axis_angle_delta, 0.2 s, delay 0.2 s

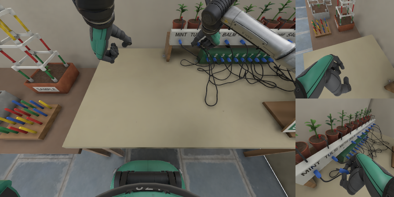R 660 -234 153, 42 25 -88, 35 -93 -9, 2, tips 17 34 106, 18 57 108, 6 45 62, -10 43 56, -22 42 51. L 499 86 223, 49 -47 -73, -4 -86 52, 14, tips 17 -26 107, 17 -68 107, 6 -43 74, -10 -40 66, -21 -39 60. Base. Head 0 43. Camera 171 0 409, 57 0 -82, 0 -100 0

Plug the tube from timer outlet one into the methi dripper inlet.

right position: 1.6 -8.4 -1.0; rotation: 0.09 0.08 -0.99 16.1; gripper: 0.0; thumb: 0.1 0.6 -0.3; index: 0.1 -0.6 -0.3; middle: 0.0 -0.1 0.0; ring: 0.0 0.0 0.0; little: 0.0 0.0 0.0
left position: 0.0 0.0 0.0; gripper: 1.5; thumb: 0.0 0.1 0.0; index: 0.0 0.0 0.0; middle: 0.0 0.0 0.0; ring: 0.0 0.0 0.0; little: 0.0 0.0 0.0
